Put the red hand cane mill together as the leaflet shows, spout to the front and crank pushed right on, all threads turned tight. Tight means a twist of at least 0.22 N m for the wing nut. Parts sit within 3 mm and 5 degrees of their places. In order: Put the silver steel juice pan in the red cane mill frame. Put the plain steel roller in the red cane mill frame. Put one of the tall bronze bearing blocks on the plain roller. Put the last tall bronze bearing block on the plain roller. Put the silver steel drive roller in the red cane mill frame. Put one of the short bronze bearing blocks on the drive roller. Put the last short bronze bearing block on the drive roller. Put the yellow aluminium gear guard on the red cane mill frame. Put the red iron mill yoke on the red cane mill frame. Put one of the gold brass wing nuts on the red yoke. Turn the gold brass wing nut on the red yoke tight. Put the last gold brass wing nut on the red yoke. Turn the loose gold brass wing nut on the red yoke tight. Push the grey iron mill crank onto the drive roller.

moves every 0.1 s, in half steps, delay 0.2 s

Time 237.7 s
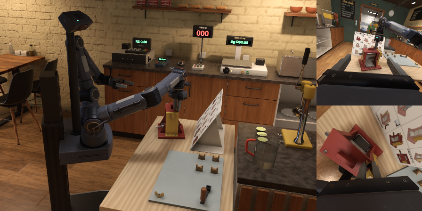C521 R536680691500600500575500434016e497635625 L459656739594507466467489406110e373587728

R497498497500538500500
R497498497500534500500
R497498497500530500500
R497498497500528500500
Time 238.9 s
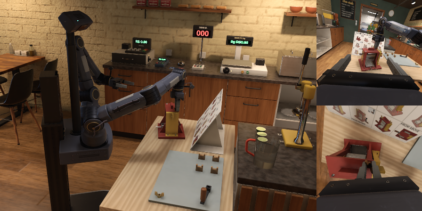C521 R536680691500600501519500402016e495633625 L459656739594507466467489406110e373587728

R497498499500516500500
R497498499500512500500
R497498499500512500500
R497498499500512500500
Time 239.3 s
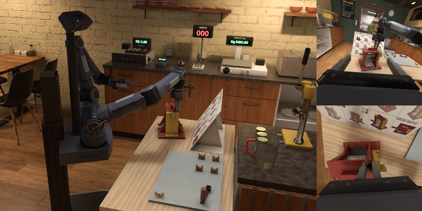C521 R536680691500600500507500400016e496633625 L459656739594507466467489406110e373587727

R497498499500496500500
hold
hold
hold
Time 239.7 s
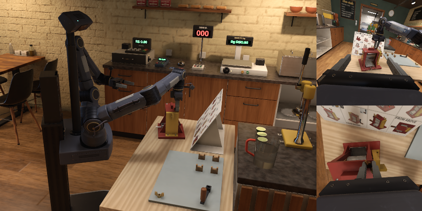C521 R536680691501600500506500400016e496633625 L459656739594507466467489406110e373587727

hold
R497498499500500500524
hold
hold
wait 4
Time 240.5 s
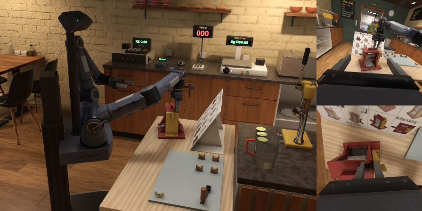C521 R536680691500600500506500400033e496633625 L459656739594507466467489406110e373587727

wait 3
R497474499
R499448496
R495438483500504500500
R492444461500506500500
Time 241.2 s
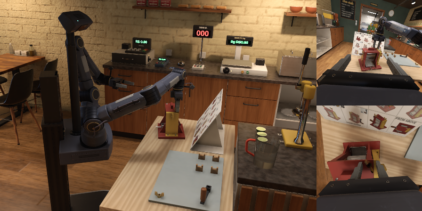C521 R536678691500600500506500400040e495632625 L460656739594507466467489406110e373587727

R488460430500510500500
R483476409500512500500
R482490397500512500500
R481502395500510500500
